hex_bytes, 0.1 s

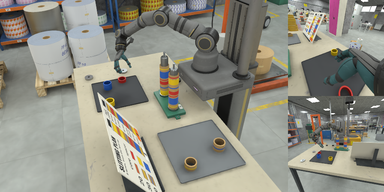R -151 743 1294, 45 79 -43, -69 0 -72, 64, tips 13 1 105, 18 77 105, 4 78 105. Base. Camera 1646, -3 59 81, 100 5 0

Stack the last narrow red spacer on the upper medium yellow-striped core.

7127E07BA7648058CB34A800800800800800800800800800800800800
